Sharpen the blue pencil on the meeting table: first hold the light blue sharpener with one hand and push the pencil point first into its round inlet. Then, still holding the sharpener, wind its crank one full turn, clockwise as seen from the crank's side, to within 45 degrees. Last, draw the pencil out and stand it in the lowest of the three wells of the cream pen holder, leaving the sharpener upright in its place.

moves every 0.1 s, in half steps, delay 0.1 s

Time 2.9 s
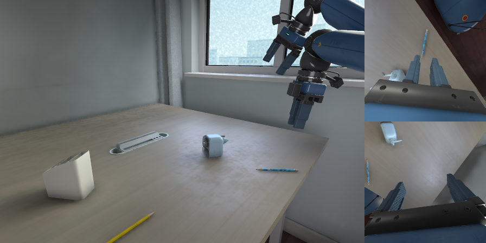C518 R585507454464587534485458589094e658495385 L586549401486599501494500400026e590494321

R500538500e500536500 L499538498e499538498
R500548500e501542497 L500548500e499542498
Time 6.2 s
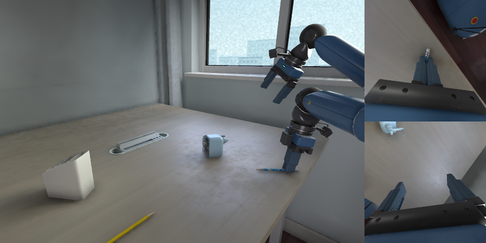C518 R585534454464587534485458589094e658521385 L586587402486599501494500400005e590520322

R480510492497500497500 L467458497501526504500
R463518486492498494500 L443462495503548508500
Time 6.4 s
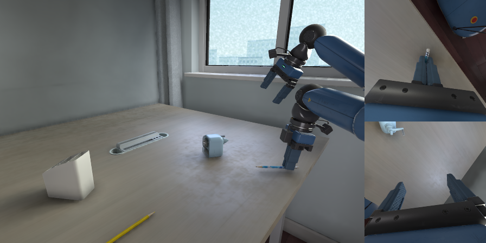C518 R585534454464587534485458589094e658521385 L585583402486599502492501400005e590520321

R453522481492498494500 L427466492501560510500
R450524480491500493500 L421470492501564510500
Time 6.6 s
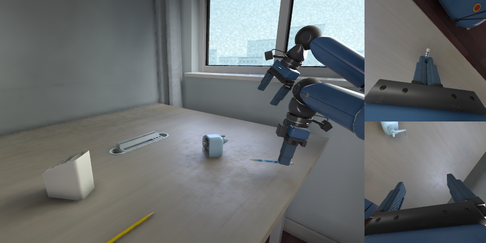C518 R581536452465588531483461591094e655521387 L579579401484599505475501403005e589521318

R448524480489500493500 L418472491500568513500
R448524480489498493500 L418470491500568517500
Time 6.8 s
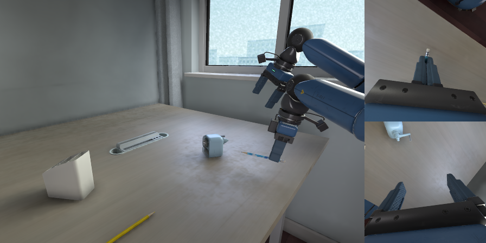C518 R576539450468590529482465592094e652520389 L570575401483598510452501412005e588521315

R450524480490498495500 L418470491500568519500
R450524480490500495500 L419470493499568520500
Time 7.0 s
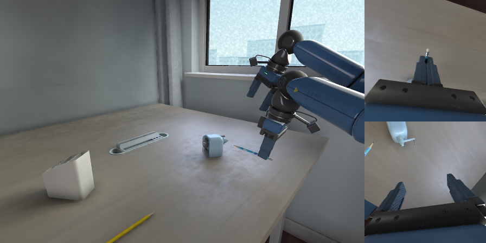C518 R570541448470592525481469593094e647519391 L561572400480597515431497427005e588521312

R448524480489500493500 L419470493497566520500
R449524482491498493500 L418470491497566522500
